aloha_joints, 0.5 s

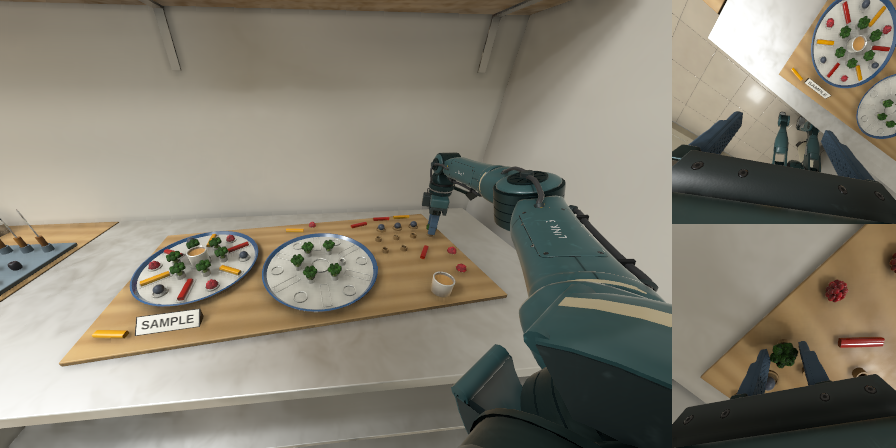R joints 100 59 -118 32 -72 85 -69, 472 -651 44, -1 0 -100, -64 77 0, 41. L joints 143 20 -130 55 -42 106 -157, 506 223 369, 0 0 -100, 0 -100 0, 110. Torso joints 336. Base. Head -32 31. Camera 106 -48 428, 73 -46 -51, -53 -85 0
[2.487, 0.356, -2.276, 0.952, -0.734, 1.855, -2.736, 1.00, 1.753, 1.035, -2.056, 0.561, -1.250, 1.484, -1.202, 0.37, 0.336, 0.000, 0.000, 0.000, -0.561, 0.533]

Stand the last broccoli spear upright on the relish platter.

[2.487, 0.356, -2.276, 0.952, -0.734, 1.855, -2.736, 1.00, 1.753, 1.035, -2.056, 0.560, -1.250, 1.484, -1.202, 0.31, 0.336, 0.000, 0.000, 0.000, -0.561, 0.533]
